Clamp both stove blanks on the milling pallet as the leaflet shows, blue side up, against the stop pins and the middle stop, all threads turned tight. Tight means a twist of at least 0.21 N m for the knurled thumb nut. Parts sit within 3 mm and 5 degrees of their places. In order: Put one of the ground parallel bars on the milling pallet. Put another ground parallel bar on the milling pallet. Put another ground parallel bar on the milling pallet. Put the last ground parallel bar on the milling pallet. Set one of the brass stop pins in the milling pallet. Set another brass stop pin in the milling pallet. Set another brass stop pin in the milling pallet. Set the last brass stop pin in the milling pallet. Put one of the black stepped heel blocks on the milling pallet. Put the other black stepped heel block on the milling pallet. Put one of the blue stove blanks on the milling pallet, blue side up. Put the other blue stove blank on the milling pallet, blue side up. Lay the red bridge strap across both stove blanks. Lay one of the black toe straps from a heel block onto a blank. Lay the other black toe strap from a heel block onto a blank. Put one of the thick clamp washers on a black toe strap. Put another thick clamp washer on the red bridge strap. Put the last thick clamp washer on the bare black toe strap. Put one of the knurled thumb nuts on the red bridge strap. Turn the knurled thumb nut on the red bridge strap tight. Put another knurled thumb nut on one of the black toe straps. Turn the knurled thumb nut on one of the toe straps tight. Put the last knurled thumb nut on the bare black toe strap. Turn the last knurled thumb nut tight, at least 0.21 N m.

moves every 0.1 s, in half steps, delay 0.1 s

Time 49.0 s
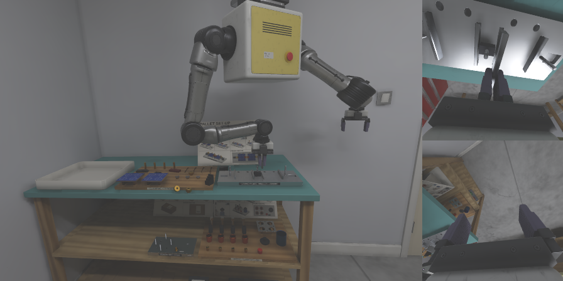C512 R694552523500600500593500464094e645501457 L558583480500600500600500490007e478535465

L500548500
L498526499
L500508500
hold
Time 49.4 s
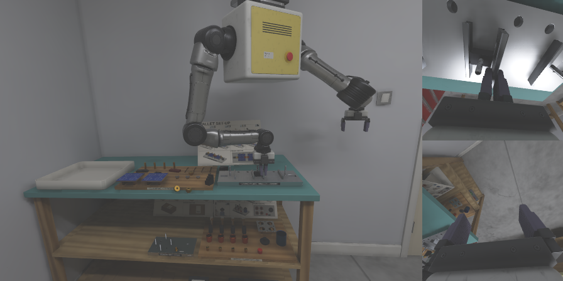C512 R694552523500600500593500464094e645501457 L559593480500600500600500490007e479535464

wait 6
L499500502
L497500501500498500500
L497502501
L500506500
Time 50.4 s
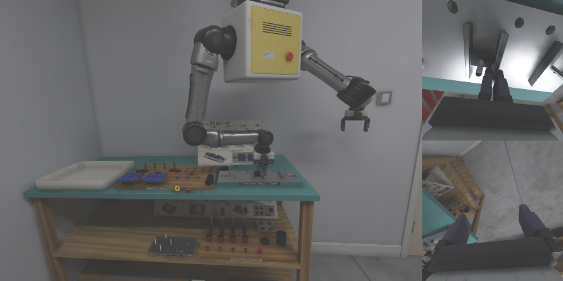C512 R694552523500600500593500464094e645501457 L558593480500600500600500491007e479535464

L502510501
L502510501
L500508500
L500508500
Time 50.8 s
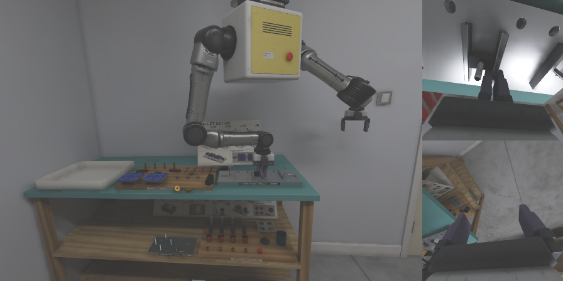C512 R694552523500600500593500464094e645501457 L559595480500600500600500491007e479536464

L500510500
L500510500
L500508500
hold
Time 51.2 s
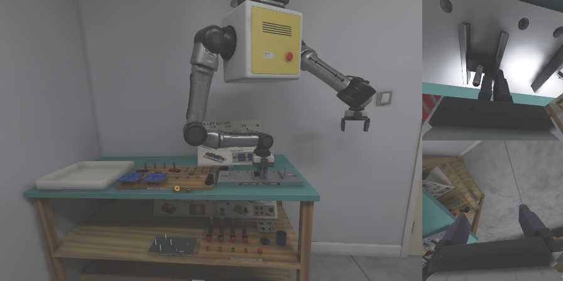C512 R694552523500600500593500464094e645501457 L559597480500600500600500491007e480536464

hold
L500502500499500502510
hold
hold
L498502499500500500500
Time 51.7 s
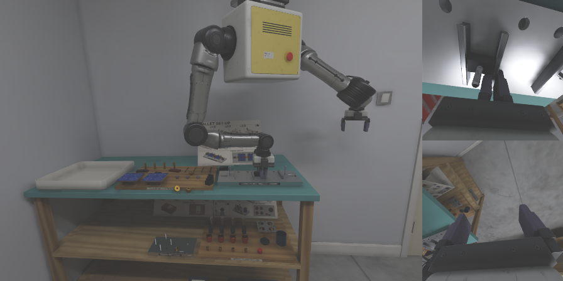C512 R694552523500600500593500464094e645501457 L559597480499600500600501491008e480536464

hold
hold
L500496500
L500478500
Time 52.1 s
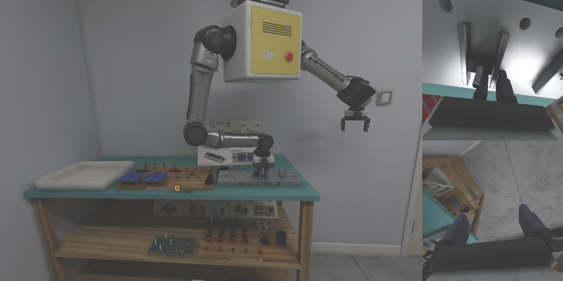C512 R694552523500600500593500464094e645501457 L558597480499600500600501491017e480536464

L499456502e491496503
L488432507e480494508
L471420514500500500510e466492508
L432436529e436482510
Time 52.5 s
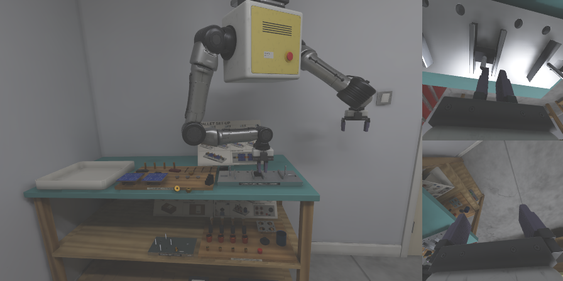C512 R694552523500600500593500464094e645501457 L557587481500600500600500491017e478535465

L396464543e406468511
L374488555e390454513
L371498556e390446510
L371502556e395440506
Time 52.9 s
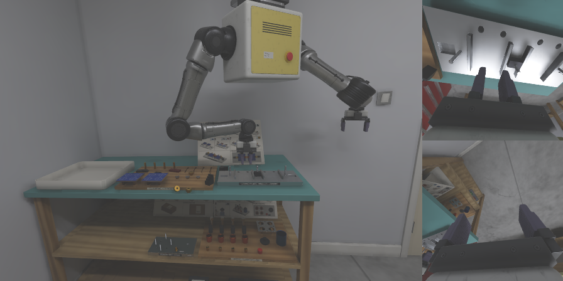C512 R694552523500600500593500464094e645501457 L536580490500600500600500491027e461529467

L371504556e402436502
L371504556e409434499
L373502557e418432496
L374502555e427432494
